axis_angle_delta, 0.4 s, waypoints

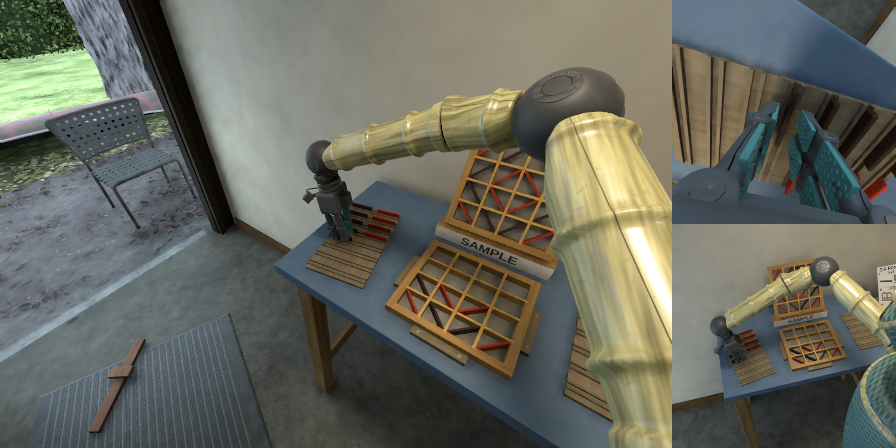R 814 49 39, -7 -19 -98, 94 -33 0, 23. Base. Camera 173 -46 607, 76 13 -64, 14 -99 -4

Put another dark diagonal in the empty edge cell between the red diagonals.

position: 0.0 0.1 0.3; gripper: 0.0
base: 0.0 0.0 0.0
